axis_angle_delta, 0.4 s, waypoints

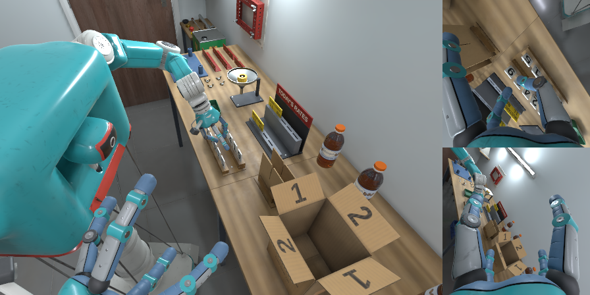R 349 -258 520, 37 93 -7, 93 -37 2, 126, tips 0 -73 123, 72 0 123, 0 72 123, -72 0 123. L 389 244 168, 39 -12 -92, -84 -44 -30, 16, tips 0 10 123, 96 0 108, 0 -19 123, -96 0 108. Base. Camera 424 -379 779, -3 69 -73, 100 3 -1

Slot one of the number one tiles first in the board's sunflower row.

right position: 0.0 0.0 0.0
left position: -2.0 2.9 -4.1; rotation: 0.99 -0.11 0.00 12.7; gripper: 1.5; thumb: 0.0 0.0 0.0; index: 0.2 0.0 -0.3; middle: 0.0 0.0 0.0; ring: -0.2 0.0 -0.3
base: 0.0 0.0 0.0
